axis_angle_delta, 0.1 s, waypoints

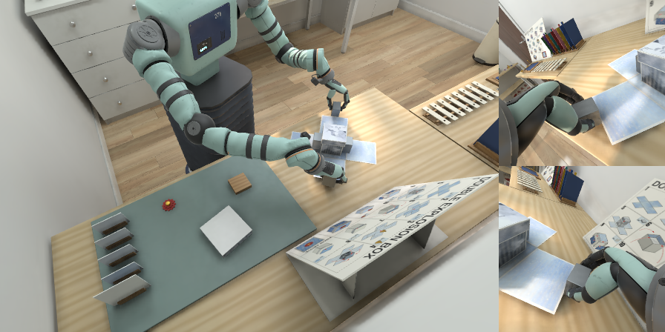R 672 -83 42, -7 30 -95, 94 34 4, 34, tips 11 15 104, 18 62 105, 3 62 105. L 522 214 43, 18 -24 -95, -84 -54 -3, 24, tips 11 -21 104, 17 -58 105, 4 -59 105. Base. Camera 814 -574 740, -43 42 -80, 75 65 -7

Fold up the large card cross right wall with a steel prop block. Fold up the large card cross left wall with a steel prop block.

right position: -0.4 0.7 2.1; rotation: -0.94 -0.31 -0.11 4.3; gripper: 2.0; thumb: 0.5 2.7 -0.8; index: 0.0 -1.7 -0.5; middle: 0.0 -0.9 -0.3
left position: 0.2 -0.6 2.1; rotation: 0.88 0.48 0.00 4.5; gripper: 1.0; thumb: 0.6 -2.5 -0.9; index: 0.0 1.6 -0.5; middle: 0.0 0.9 -0.3
base: 0.0 0.0 0.0
